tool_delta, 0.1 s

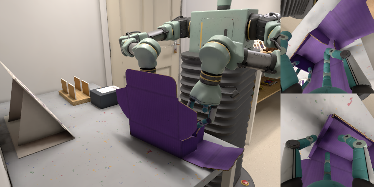R 22 340 741, 0 100 0, 74 0 -68, 64, tips 0 -40 147, 35 20 147, -34 21 147. L 178 322 604, -13 98 11, 51 16 -84, 57, tips 0 3 144, 84 -50 136, -7 -6 147. Base. Camera 416, -1 33 94, 100 3 0

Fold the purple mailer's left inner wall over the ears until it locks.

R499500539500500500501t500500499i500500499m500499500 L500499500500500500485t500497498i500500500m505505497 B500500500
